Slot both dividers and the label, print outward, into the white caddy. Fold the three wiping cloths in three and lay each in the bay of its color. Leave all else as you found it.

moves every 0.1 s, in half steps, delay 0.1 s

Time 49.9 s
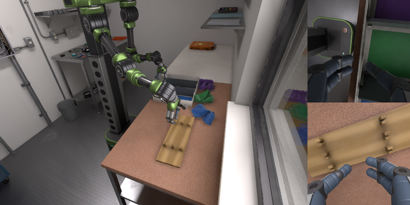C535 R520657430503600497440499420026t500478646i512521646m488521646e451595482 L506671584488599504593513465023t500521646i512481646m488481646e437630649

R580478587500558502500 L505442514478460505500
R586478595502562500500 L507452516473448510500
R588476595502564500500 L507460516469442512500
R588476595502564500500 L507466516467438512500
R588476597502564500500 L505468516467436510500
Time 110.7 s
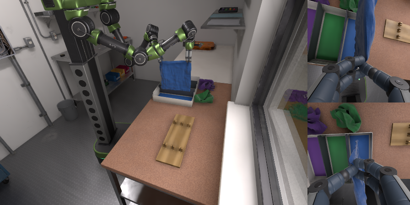C535 R556607527500600500468500405000t500490642i512499644m488498644e472587509 L506610547531592477471487405000t500510642i512502645m488507641e441624601

R502528526 L502528530504504500500
R504538532 L504540536506506500500
R506548534 L506550536506504500500
R506554530 L506554532506502502500
R504558524 L506556524506500506500
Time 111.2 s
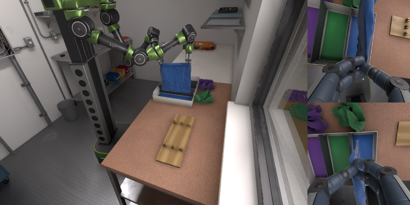C535 R558614533500600500468500405000t500490642i512499644m488498644e471588512 L508617553531593479468489406000t500510642i512502645m488507641e438626605

R503556518502500500500 L505556518508500507500
R501552510 L503552508509500513500
R498546500 L500548500511500515500
R493544488 L495544486511500517500
R489544479 L490542477511500517500
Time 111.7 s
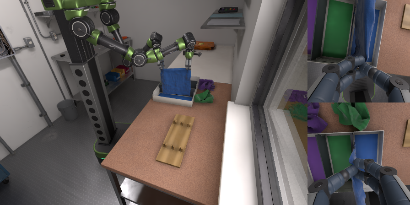C535 R558626536500600500468500405000t500490642i512499644m488498644e469590513 L509629556523596485469493405000t500509642i512502645m488507641e436627606

R486542471 L486542471511500517500
R486542469 L486542469509500517500
R486542467 L486542467509500517500
R486542467 L486540467509500515500
R484540467 L486540465509500513500
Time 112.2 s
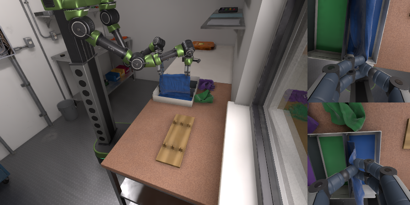C535 R556636529500600500468500405000t500490642i512499644m488498644e466595510 L506639550510599493470496405000t500509642i512502645m488507641e437626603

R484538467 L486540465509500511500
R484538467 L486540465509500511500
R486540469 L486540469509500509500
R491542481504500498500 L491542479508500505500
R494546492506502498500 L494546492508500501500
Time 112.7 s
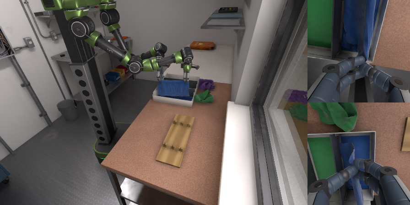C535 R553645522500600501468501405000t500490642i512499644m488498644e462600507 L504648542501600500470500405000t500509642i512502645m488507641e439625600

R501544508510500495500 L499546508510500497500
R505542522512500495500 L506544524512500495500
R510540533514500493500 L510540531514500493500
R513540539516500493500 L512538537514500493500
R513540541518500493500 L513540541518500493500
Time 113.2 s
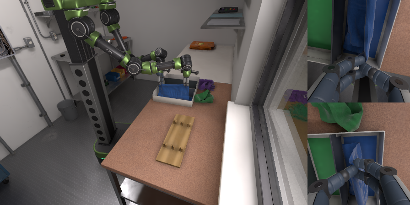C535 R555655526503600509468509406000t500490642i512499644m488498644e460601506 L505657545503600509470509405000t500509642i512502645m488507641e437625600

R515542541519500491500 L513544541520500493500
R515544541521502489500 L513546539520500493500
R513546541521502485500 L510546535520500493500
R510546533519502483500 L508546526518500493500
R506546524515504481500 L503546514514500493500
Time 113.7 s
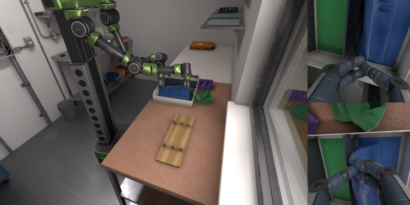C535 R558664535511597523469525408000t500490642i512499644m488498644e461601507 L508667554508597522471524407000t500509642i512502645m488507641e436626601

R501544510509504481500 L496546498506500496500
R494544496501504484500 L491544487498500500500
R489538483487502491500 L489536479484500505500
R484534473474502500500 L488528475473500510500
R484528467464502506500 L486524477463500514500
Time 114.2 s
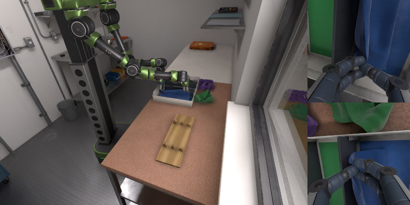C535 R558674535521595524470530409000t500490642i512499644m488498644e457605507 L508677553508597522471524407000t500509642i512502645m488507641e434627601

R482528465460502509500 L488522477459500517500
R482526463458500509500 L489522479459500517500
R481526461456500509500 L488522477459500517500
R481526459457500511500 L488520477457500515500
R481526461459500511500 L488520477459500515500
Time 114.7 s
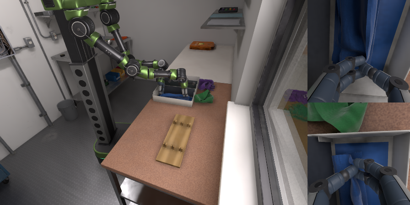C535 R555681526515599495469500405000t500490642i512499644m488498644e456606510 L505682547496600493470492405000t500509642i512503645m488507641e434627604

R484522469464500508500 L491516483465500512500
R486516475472500506500 L493512486473500510500
R491508487 L495506492
L498502496492500503500
R498500498498500500500 L498500498
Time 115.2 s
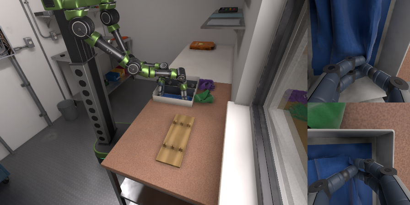C535 R552685520510596474469478407000t500490642i512499644m488498644e457604513 L503685543489595472472470409000t500509642i512503645m488507641e435627607

hold
R498498500
hold
hold
R498490500502500502500 L498492500502500500500
R498480502506500502500 L498484500506500498500
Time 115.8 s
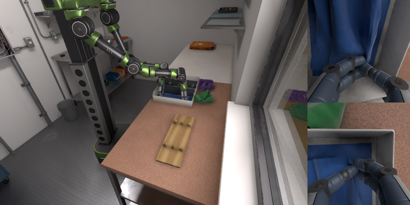C535 R552685520510596473469478408000t500490642i512499644m488498644e458604513 L503685543488595471472469409000t500509642i512503645m488507641e435627607

R498462502512500503500 L498468500514500495500
R498448506516502505500 L498454498519500491500
R501430508523502509500 L500438498525500488500
R503418508527502510500 L500430496529500488500
R500412506527502510500 L500424496529500490500
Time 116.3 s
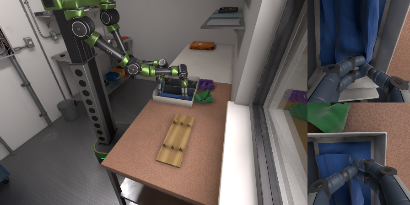C535 R553676522506599484469487406000t500490642i512499644m488497644e458604511 L504677543494598483471482406000t500509642i512503645m488507641e434627606

R498412504525502510500 L500420494525500490500
R498412500518502507500 L497418492520500493500
R496410494512500505500 L495416490514500495500
R494410492 L493414488
R491412489502500502500 L493414486
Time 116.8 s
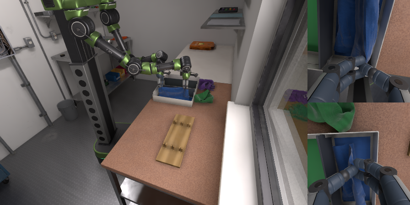C535 R553657522501600499469499405000t500490642i512499644m488498644e460602507 L504660542500600499470499405000t500509642i512503645m488507641e436626601

R493414488 L491416487500502498500
R493418488 L493418488
R493422490 L494424492496500496500
R494430494 L494428496494500494500
R498438500 L496438502491500491500
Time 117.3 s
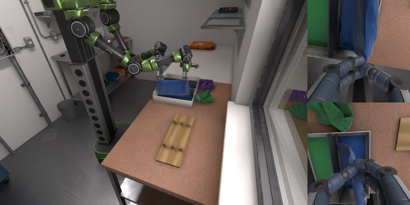C535 R551639519500600499468500405000t500490642i512499644m488498644e461601506 L503642539502600498470499405000t500509642i512503645m488507641e440624597

R501446508 L499446508491500489500
R503454516 L503456516491500487500
R506462524 L506462524491500487500
R508466528 L508468530491500487500
R510470531 L508472532491500487500
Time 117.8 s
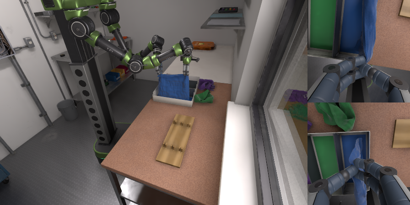C535 R552629522500600499469499405000t500490642i512499644m488498644e463598507 L504632541511599492469495405000t500509641i512503645m488507642e440624598

R510474531 L508476532491500487500
R510478531 L508480532493500488500
R510482531 L508482532493500488500
R508486530502500500500 L508486532495500490500
R508486530 L508488530495500490500
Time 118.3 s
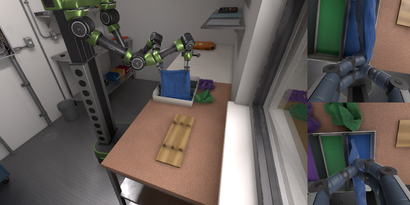C535 R555624528500600499468499405000t500490642i512499644m488498644e466594510 L506627548520597486469492405000t500509641i512503645m488507641e438625602

R508486530 L508488530497498492500
R508486530 L508488530497498490500
R508488530 L508488530497500492500
R508488526 L508488528497500492500
R506490524 L507490522497500492500
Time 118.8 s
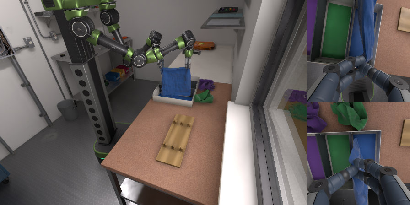C535 R557621535500600500468500405000t500490642i512499645m488498644e469591513 L509624554526595483469492405000t500509641i512503645m488507641e436627605

R503492516 L505492518
R503494512
L498496506500500498500
L498498502
hold
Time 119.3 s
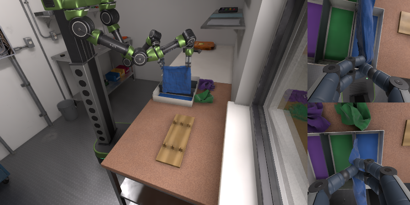C535 R559620538500600500469500405000t500490642i512499645m488498644e470589514 L510623557529594483469492405000t500509641i512503645m488507641e436627607

hold
hold
hold
R496498498
L496500498
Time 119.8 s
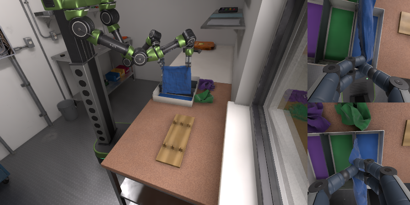C535 R559620538500600500469500405000t500490642i512499645m488498644e470589514 L510623557529594483469492405000t500509641i512503645m488507642e436627607

hold
hold
hold
hold
hold
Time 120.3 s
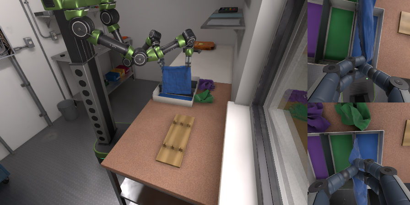C535 R559620538500600500468500405000t500490642i512499645m488498644e470589514 L510623557529594483469492405000t500509641i512503645m488507641e436627607

hold
hold
hold
L498498500
hold
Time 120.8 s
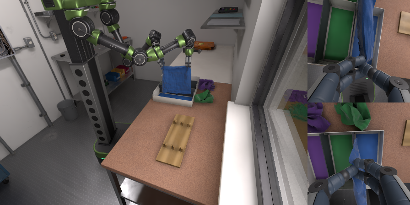C535 R559620538500600500468500405000t500490642i512499645m488498644e470589514 L510623557529594483469492405000t500509641i512503645m488507642e436627607

R498502502 L500502502
R500510506 L500508506500500502500
R501520510 L503520512502500504500
R503530512 L505530516504500506500
R500536506 L505536510507500510500
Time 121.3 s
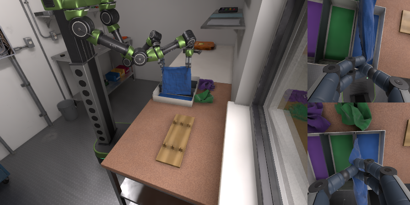C535 R559623539500600500468500405000t500490642i512499645m488498644e470589515 L510626559528595483469492405000t500509641i512503645m488507641e436627607

R495536490 L497536490509500513500
R488534473 L490532471509500515500
R481532459500502498500 L483530457509500517500
R479528451 L481528451507500518500
R477522449 L479522449507500518500
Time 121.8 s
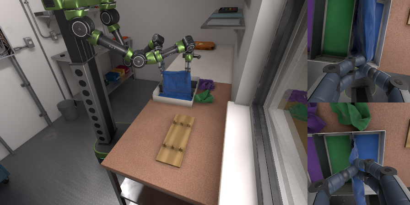C535 R558630535500600500468500405000t500490642i512499645m488498644e468592513 L509633555518598489470495405000t500509642i512503645m488507641e437626606

R477518449 L479518447507500516500
R477518447 L479516449509500515500
R479518449 L479518449509500515500
R479522449 L481520449509500515500
R481526457 L481526455509500513500
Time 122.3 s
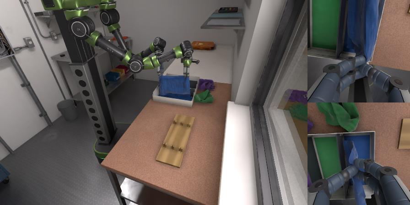C535 R553635524501600500468500405000t500490642i512499645m488498644e463598508 L505638544505600496470497405000t500509642i512503645m488507641e440624600

R484536467 L486536467
R489540481 L491542479504500504500
R491540491 L493540490
R496530496 L496530496
R496516498 L496518500
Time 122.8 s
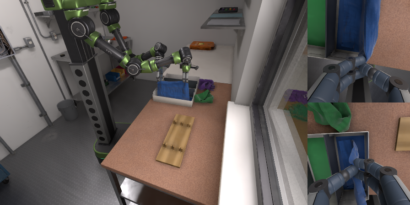C535 R551643518501600500468500405000t500490642i512499645m488498644e460602505 L503646538500600500470500405000t500509642i512503645m488507641e440624597

L498506500
R498500500
R498498500
hold
hold
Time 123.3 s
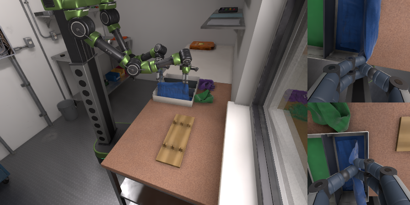C535 R551645517501600500468500405000t500490642i512499645m488498644e459603505 L502648538500600500470500405000t500509642i512503645m488507641e439624597

hold
R498498502
L498498502
hold
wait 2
R500504504502500500500 L500506504502502500500
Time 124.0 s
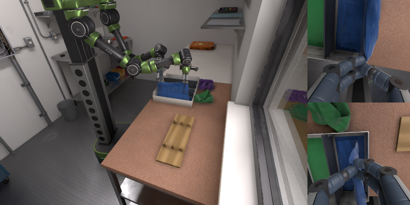C535 R551645518501600500468500405000t500490642i512499645m488498644e459603505 L502647538500600500470500405000t500509642i512503645m488507641e439624597

R501512510504498500500 L501516508506502500500
R505524520508498497500 L503526518508500497500
R508532528510500497500 L508532526510500497500
R510536533510500497500 L510536533510500495500
R510536537510500495500 L512536535510500495500
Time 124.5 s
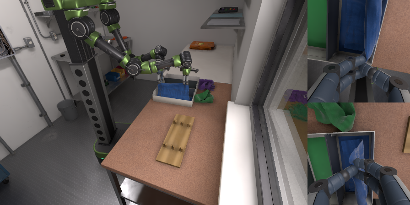C535 R552649521501600505468505405000t500491642i512500645m488498644e459602505 L504652541501600504470505405000t500509642i512503645m488507641e439624598

R513536539510500495500 L510538537510500495500
R513538539512500495500 L513538539510500495500
R513540539512500495500 L513540541512500495500
R513542541516500493500 L515542541516500493500
R513544541517500491500 L513544539518500493500
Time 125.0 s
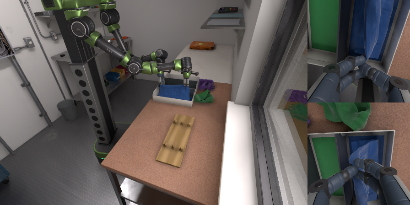C535 R556658529504599512469513406000t500491642i512500645m488498644e461601507 L507661549505599512470513405000t500509641i512503645m488507641e437626600

R513544539521502487500 L510546535520500493500
R510544533521502485500 L508546524520500493500
R506546524519502483500 L503548512518500493500
R499546508511502485500 L498546498
R494546492501502488500 L493544486500500498500
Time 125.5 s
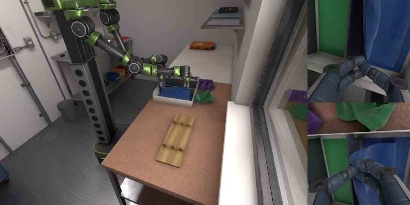C535 R559668537514595526470529409000t500491642i512500645m488498644e461601507 L509671555510596526471527408000t500508641i512503645m488507642e436626601

R487540479488502493500 L489536481486500505500
R484534471476502500500 L488530477473500510500
R482530467466502504500 L488526477463500514500
R482528465460502507500 L489524479459500515500
R482528463456500507500 L489522479459500517500
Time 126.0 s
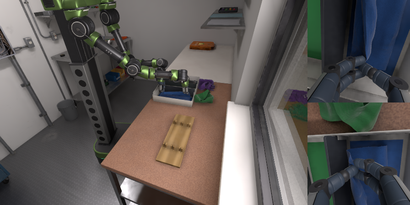C535 R556677532516598513469518407000t500491642i512500645m488498644e458604508 L507679550504599511470512405000t500509641i512503645m488507642e435627602

R482526463456500505500 L488522477457500517500
R481528461456498507500 L488522477457500517500
R482528463458500507500 L488522477459500515500
R486522469464500506500 L491518481465500512500
R488516477474500504500 L493512484473500510500
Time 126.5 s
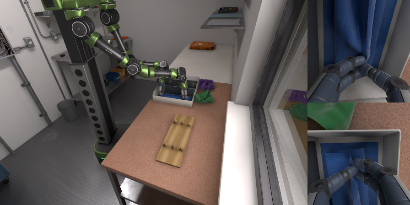C535 R553683523511598482469486406000t500491642i512499645m488497644e457605511 L505684544492598480470479407000t500509641i512503645m488507642e435627605

R493506486484498501500 L495506490
L496502496492500503500
R496500498
hold
hold
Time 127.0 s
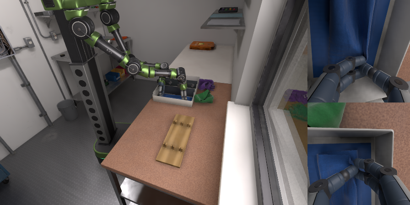C535 R552685520510596473470477407000t500491642i512499645m488498644e457604513 L504685543489595471471469409000t500509641i512503645m488507642e435627606

hold
R496498500500502502500i500480488m500482488 L498498498
Rt500516492i500488493m500490493 L498498494t500485492i500512492m500505496
R496496500500502504500t500502499i500505499m500507499 L495498490t500499500i500493499m500488503
R498496500500502504500t500492503i500517502m500519502 L493500486t500510504i500482502m500480504
R498496500500502504500t500489504i500518502m500520503 L493500488502498500500t500511504i500481502m500479504
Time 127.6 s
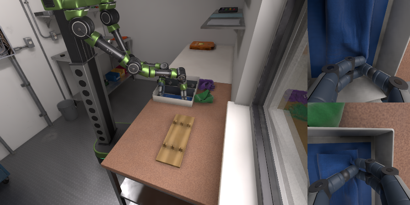C535 R552685520509596473470476408000t500491641i512503645m488501644e458604513 L504685542488595471471469409000t500508641i512501644m488501643e436627606

R498498500500502504500t500489504i500515502 L493500490i500484502
Rt500495502i500506501m500506501 L496498494
Rt500499500
hold
hold
R496486500502500500500 L498486502502500500500
